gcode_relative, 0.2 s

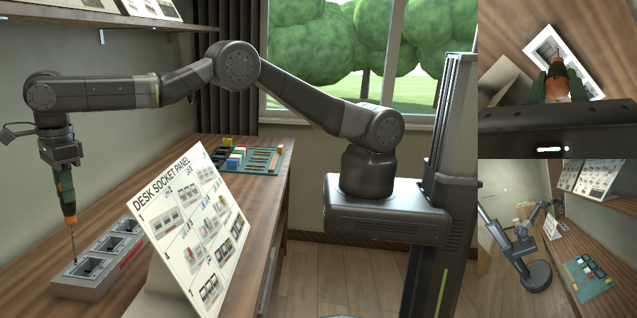R 732 365 223, 0 0 -100, 82 -57 0, 31. Base. Camera 216 979 541, 20 -93 -32, -98 -21 0

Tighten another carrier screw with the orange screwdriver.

G91 G1 X0.5 Y-0.7 Z3.4 A0.0 B0.0 C0.9 S21.4
